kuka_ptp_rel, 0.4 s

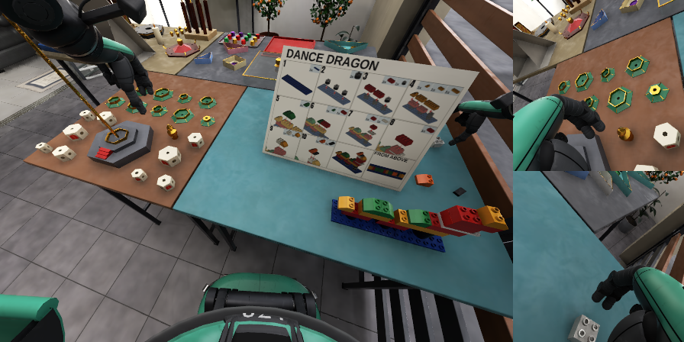R joints 67 65 -47 54 87 -57 -24, 606 -576 838, -1 1 -100, 100 6 -1, 59, tips 15 9 124, 24 84 125, 6 84 125, -10 41 66, -22 39 59. L joints 106 73 -79 121 66 -86 62, 515 284 999, -1 1 -100, -96 -27 0, 60, tips 15 -9 125, 23 -84 126, 6 -84 125, -10 -41 66, -22 -39 60. Torso joints 190. Base. Head 3 44. Camera 165 1 1224, 57 4 -82, 5 -100 -1

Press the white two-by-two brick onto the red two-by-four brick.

R: PTP_REL {A1 0.66, A2 -1.29, A3 0.00, A4 -2.38, A5 0.02, A6 -0.26, A7 -1.42}
L: PTP_REL {A1 -0.02, A2 -1.04, A3 -0.17, A4 -0.62, A5 -0.27, A6 -0.34, A7 0.24}
L: GRIP(59.9)
SET_base({forward 7.3, left -9.5, turn_left 0.72})
